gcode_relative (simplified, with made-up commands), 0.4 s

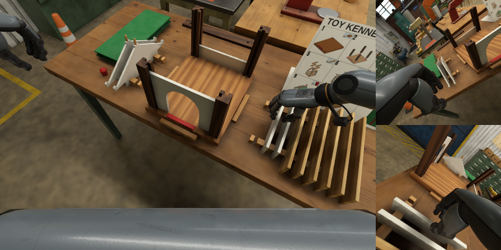R 451 -316 89, -1 0 -100, 51 86 0, 19, tips 17 29 124, 25 64 125, 6 64 125, -14 65 121. L 477 382 310, 0 0 -100, -91 42 0, 22, tips 17 -27 124, 25 -66 125, 6 -66 124, -14 -66 121. Base. Head 0 60. Camera 117 0 614, 50 0 -87, 0 -100 0

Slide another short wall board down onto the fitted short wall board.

T1 G91 G1 X1.2 Y-1.4 Z-21.8 A0.0 B0.0 C0.5 S18.9
